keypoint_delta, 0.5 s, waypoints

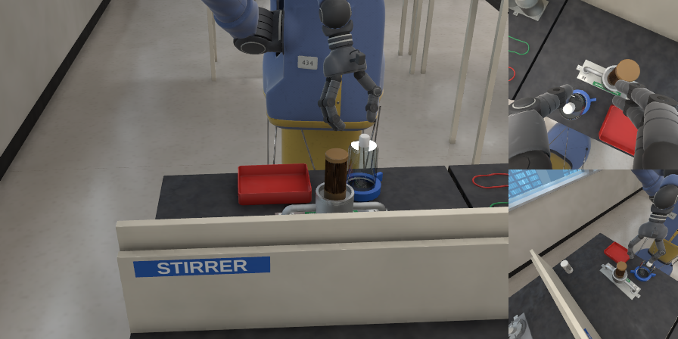R 232 698 1384, 17 90 -40, -92 1 -38, 72, tips 0 -47 177, 15 47 178, -15 47 178. Base. Camera 958, -1 52 85, 100 3 0

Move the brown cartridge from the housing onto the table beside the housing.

R459500421496500487477499504t500496500i500502500m500503500 B500500500
